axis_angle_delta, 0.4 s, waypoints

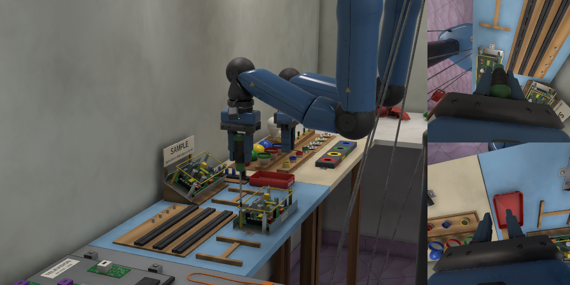R 423 -230 125, 0 0 -100, -10 100 0, 32. L 368 203 205, -1 0 -100, 100 9 -1, 31. Base. Camera -392 1637 650, 49 -84 -24, -86 -50 -1

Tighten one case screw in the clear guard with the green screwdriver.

right position: 0.0 0.0 0.0
left position: -0.1 0.2 0.0; rotation: 0.00 0.00 1.00 50.7; gripper: 0.0
base: 0.0 0.0 0.0
